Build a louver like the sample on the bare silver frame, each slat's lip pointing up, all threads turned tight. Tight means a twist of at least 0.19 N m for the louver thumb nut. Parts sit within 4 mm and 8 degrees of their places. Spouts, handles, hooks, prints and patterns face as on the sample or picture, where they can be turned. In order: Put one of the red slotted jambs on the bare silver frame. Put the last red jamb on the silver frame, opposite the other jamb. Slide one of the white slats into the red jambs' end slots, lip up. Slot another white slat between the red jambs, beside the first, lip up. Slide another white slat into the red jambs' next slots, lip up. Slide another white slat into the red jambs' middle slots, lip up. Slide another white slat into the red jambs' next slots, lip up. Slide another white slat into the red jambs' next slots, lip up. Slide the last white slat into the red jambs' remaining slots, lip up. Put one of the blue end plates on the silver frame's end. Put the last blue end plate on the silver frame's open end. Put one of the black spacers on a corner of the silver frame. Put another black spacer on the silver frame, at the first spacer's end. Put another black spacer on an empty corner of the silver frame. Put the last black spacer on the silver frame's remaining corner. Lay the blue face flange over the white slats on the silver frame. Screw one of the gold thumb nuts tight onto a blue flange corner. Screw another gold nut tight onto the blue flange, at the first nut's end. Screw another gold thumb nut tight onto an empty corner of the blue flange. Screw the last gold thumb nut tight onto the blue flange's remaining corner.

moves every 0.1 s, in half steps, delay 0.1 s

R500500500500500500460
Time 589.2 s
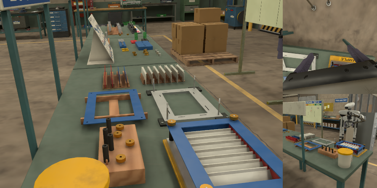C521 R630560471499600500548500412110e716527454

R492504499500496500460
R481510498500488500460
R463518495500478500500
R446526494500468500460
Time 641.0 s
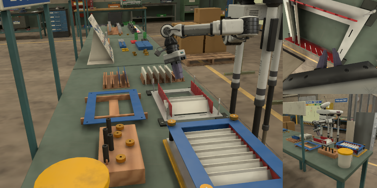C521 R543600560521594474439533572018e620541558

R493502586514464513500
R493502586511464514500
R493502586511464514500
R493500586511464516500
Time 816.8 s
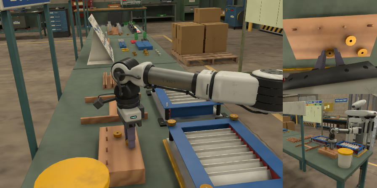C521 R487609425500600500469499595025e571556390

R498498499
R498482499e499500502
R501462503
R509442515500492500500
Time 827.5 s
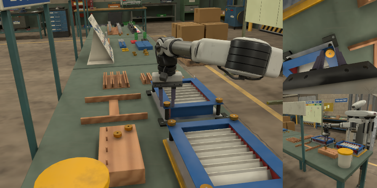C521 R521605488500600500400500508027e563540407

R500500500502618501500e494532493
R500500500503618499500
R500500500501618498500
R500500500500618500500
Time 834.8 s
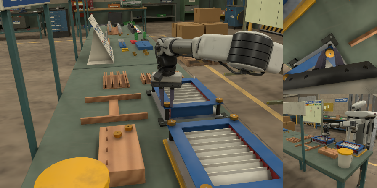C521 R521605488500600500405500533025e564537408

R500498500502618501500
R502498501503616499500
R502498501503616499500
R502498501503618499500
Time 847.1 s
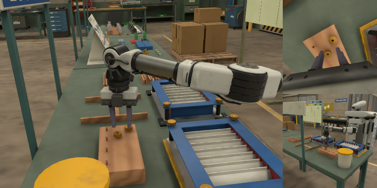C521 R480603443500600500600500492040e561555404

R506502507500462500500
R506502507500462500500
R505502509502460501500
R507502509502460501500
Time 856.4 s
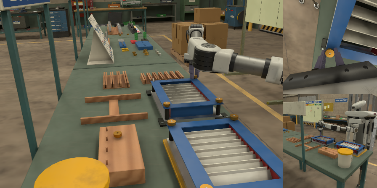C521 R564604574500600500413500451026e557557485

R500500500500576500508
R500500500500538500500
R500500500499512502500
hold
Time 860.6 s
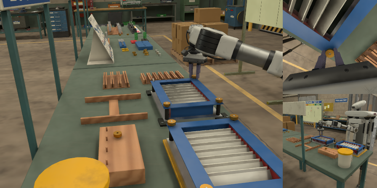C521 R564604574499600500423500564025e559544484

R502500501500618500500
R502500501500620500500
R502500501499620497500
R502500501499618497500
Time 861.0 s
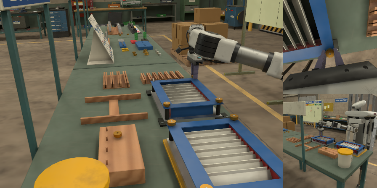C521 R564605574499600501496499600025e558547483

R502500501500618500500
R502500501500618500500
R502500501500618500500e497522503
R502500501500618500500
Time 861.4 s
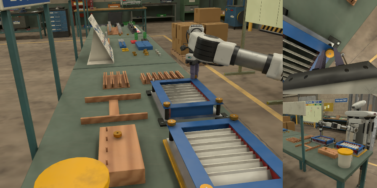C521 R564605574500600501570500571025e558550484

R502500501501620498500
R502500501499620497500
R500500500498618499500
R500500500499618497500
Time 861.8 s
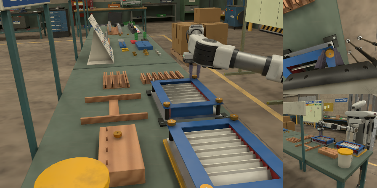C521 R564605574500600500600500496025e557553484

R500500500499618497500
R500500500499618497500
R500500500498618499500
R500500500498620499500
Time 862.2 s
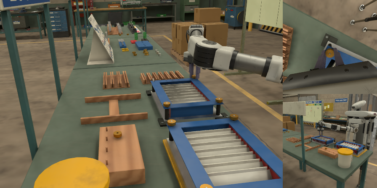C521 R564605574500600500565500424025e557555484

R500500500498620499500
R500500500498618499500
R500500500498618499500
R500500500498618499500
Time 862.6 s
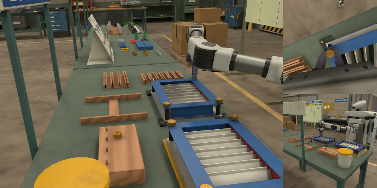C521 R564605574500600500488500401025e557556484

R500500500498618499500
R500500500500618500500
R500500500500620500500
R500500500500612500510
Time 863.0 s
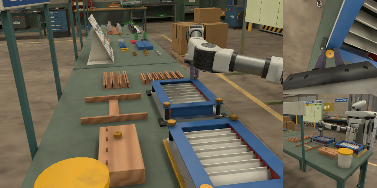C521 R564605574500600500419500442025e557557485

R501500503500578500500
R501500503500538500500
R502500501500512500500
R500500500
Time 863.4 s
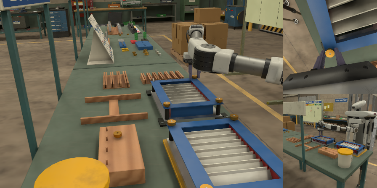C521 R564605574500600500400500494035e557558485

hold
hold
hold
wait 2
R500500500500454500500
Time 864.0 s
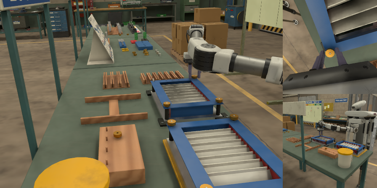C521 R564605574500600500400500495035e557558485

R500500500500408500500e500502500
R500500500500382500500
R500500500500380500500
R500500500500380500500
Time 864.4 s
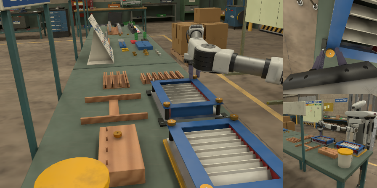C521 R565605574500600500421500439035e557558485

R500500500499382502500
R500500500499382502500
R500500500500380500500
R501500498502380501500
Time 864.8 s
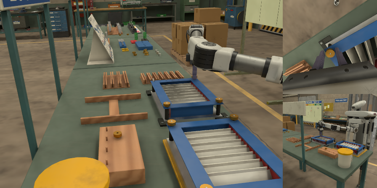C521 R565605574500600499492499400035e557556485

R500500500502380501500e498500495
R500500500500380500500
R498500499500380500500
R500500500500382500500
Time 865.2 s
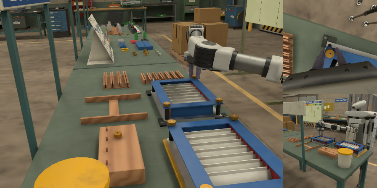C521 R565605574501600500569499428035e557555484

R500500500500382500500
R500500500500380500500
R500500500500380500500
R500500500499380502500
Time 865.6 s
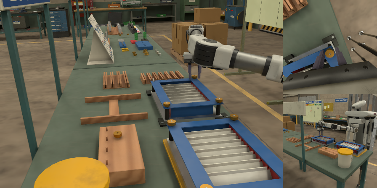C521 R565605574501600500600499502035e557553484

R500500500499380502500
R500500500500382500500
R500500500502382501500
R498500499500380500500e501492498
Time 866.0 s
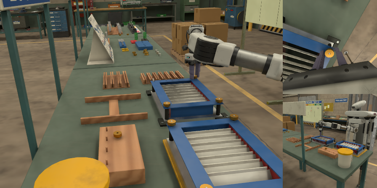C521 R565605574500600500566500575035e558550484

R500500500500380500500
R500500500500380500500
R500500500499382502500
R500500500499380502500
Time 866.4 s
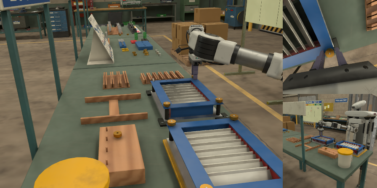C521 R564605574500600501488499599035e558548483

R500500500500380500465
R500500500500380500500
R499500497500388500500
R500498500500428500500
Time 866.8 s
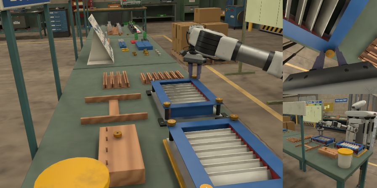C521 R564605574500600500419500558031e559545484

R500500500500478500500
R500500500500540500500
R500500500500588500500
R500500500500614500500
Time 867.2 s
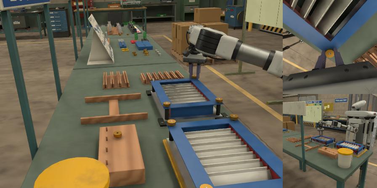C521 R564605574500600500417500556025e560543484

R500500500500618500500
R500500500500618500500e494524499
R500500500500618500500
R500500500500620500500
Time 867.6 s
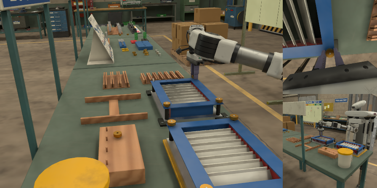C521 R564605574499600500485500599025e558547484

R500500500500620500500
R500500500499618497500
R500500500499618497500
R500500500500618500500
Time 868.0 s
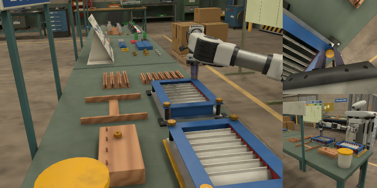C521 R564605574500600501563499578025e558550483

R500500500500618500500
R500500500500618500500
R502500501500620500500
R500500500500620500500
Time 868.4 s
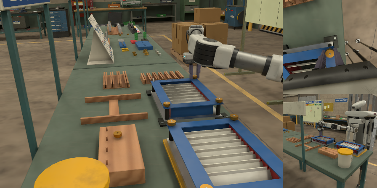C521 R564605574500600500600500507025e557553484

R500500500500618500500
R500500500500618500500
R500500500498618499500
R500498500498618499500
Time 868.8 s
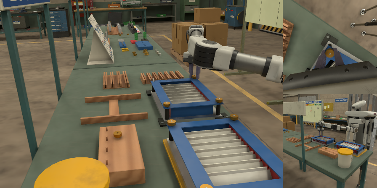C521 R564605574500600500572500431025e557554484

R500498500498618499500
R500498500499620497500
R500498500499620497500
R500498500498618499500
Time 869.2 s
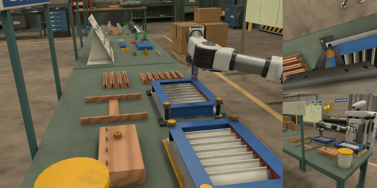C521 R564605574500600500498500400025e557556484

R500498500498618499500
R500498500498618499500
R500498500498618499500e501512507
R500498500500618500500
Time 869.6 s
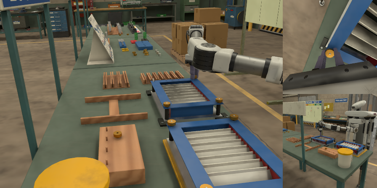C521 R564605574500600500425500434025e557557484

R500498500500612500510
R500498500500578500500
R500498500500538500500
R500498500500512500500
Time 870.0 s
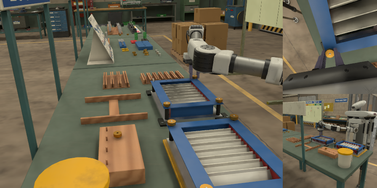C521 R564605574500600500400500492025e557559485

hold
hold
hold
hold
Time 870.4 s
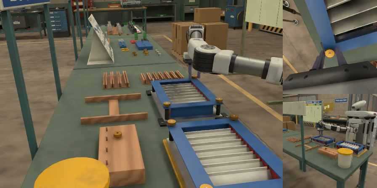C521 R564605574500600500400500495035e557559485

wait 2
R502502501500456500500
R502500501499410502500
R500500500499386502500
R500500500500384500500
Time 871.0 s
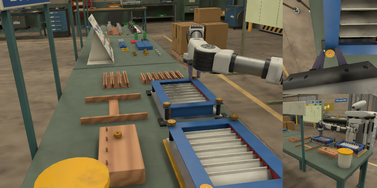C521 R565605574499600499410499457035e557558485

R500500500500384500500
R500500500500384500500
R500500500500384500500
R500500500500384500500e499502497
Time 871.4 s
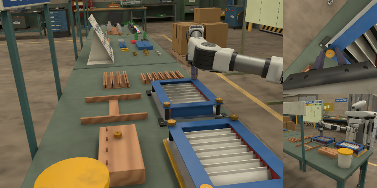C521 R565605574500600499469499405035e557557485

R500500500500384500500
R500500500502384501500
R500500500501382503500
R500500500500382500500
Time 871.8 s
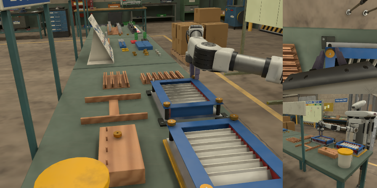C521 R564605574500600500547500412035e557556484

R500500500500384500500
R498500499500384500500
R500500500500384500500
R500500500500384500500
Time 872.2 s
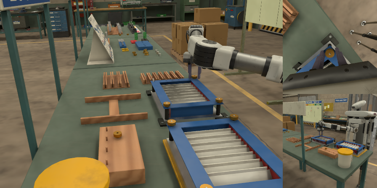C521 R564605574500600500597500474035e557554484

R500500500500384500500
R500500500499390502465
R500500500500426500500
R500498500500466500500
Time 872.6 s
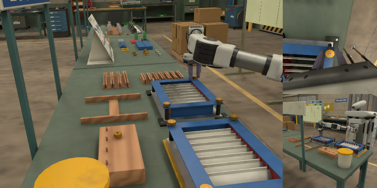C521 R564605574500600500587500549035e557552484

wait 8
R500498500
hold
hold
R500498500500530500500
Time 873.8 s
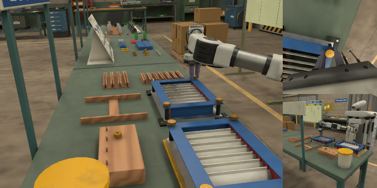C521 R564605574500600500583499555026e558551484

R500498500500558500500
R500498500500574500500
R500498500500574500500
R500498500500574500500
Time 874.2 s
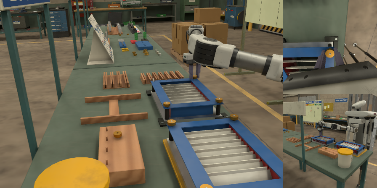C521 R564605574500600500597500526026e557552484

R500498500500574500500
R500498500500574500500
R500498500500574500500
R500498500500574500500
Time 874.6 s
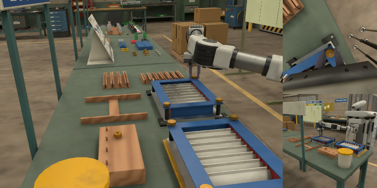C521 R564605574500600500597500475026e557553484

R500498500500574500500e499512502
R500498500501576498500
R500498500501576498500
R500498500500574500500
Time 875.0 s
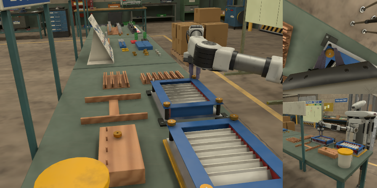C521 R564605574500600500571500430026e557556484

R500498500500574500500
R500498500498574499500
R500498500498574499500
R500498500498574499500
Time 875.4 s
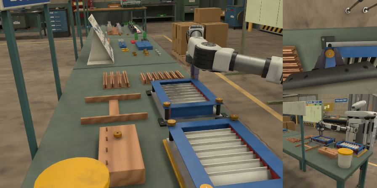C521 R564605574500600500526500404026e557556484

R500498500498574499500
R500498500498576499500
R500498500498576499500
R500498500498576499500
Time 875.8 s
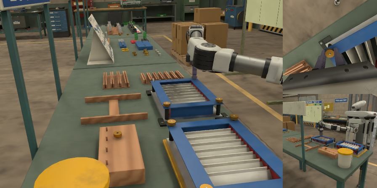C521 R564605574500600500475500403026e557557484

R500498500498572499500
R500500500500480500500
hold
hold
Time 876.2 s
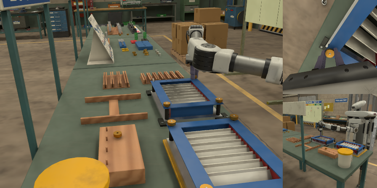C521 R564605574500600500447500415026e557557485

hold
hold
R500500500500514500500
R500500500500528500500
R500500500500528500500
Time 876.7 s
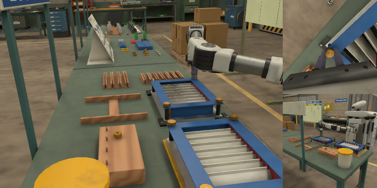C521 R564605574500600500457500410025e557557484

hold
hold
hold
hold
hold
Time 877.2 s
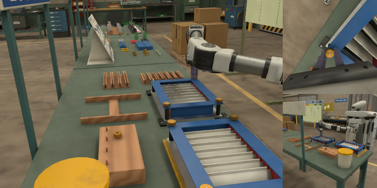C521 R564605574500600500448500415025e557557484

hold
R500502500
hold
hold
R500502500500504500513
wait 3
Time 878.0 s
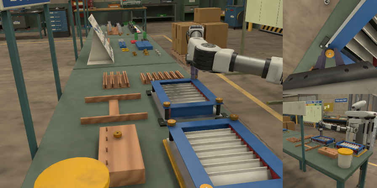C521 R564605574500600500447500415033e557557484

R500488500500500500500
R500468500
R488456482500494500500
R467462446500488500500
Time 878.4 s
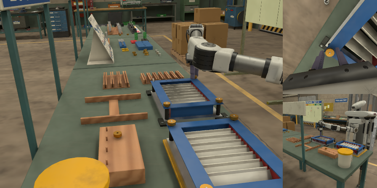C521 R564603574500600500446500416038e557556484

R447476416500480500500
R438488401500476500500
R439496399498474499500
R437502399498474499500
